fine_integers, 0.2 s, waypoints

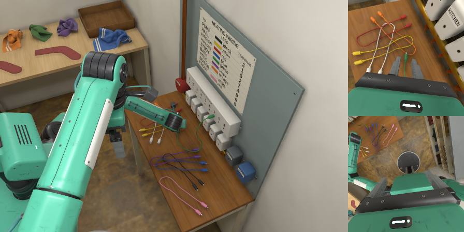R 348 6 1533, 0 0 -100, 0 -100 0, 110. L 584 535 915, 16 59 -79, 96 -27 0, 30. Base. Camera 417 -467 2110, 10 66 -74, 99 -16 -1
34825,566,153310,31402,6,-42,11000,58388,53455,91508,-21116,-15956,-7215,3049,0,0,0

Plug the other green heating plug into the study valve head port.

34785,547,153321,31408,7,-29,11000,59013,53660,87457,-21137,-15940,-7225,3049,12,2,0
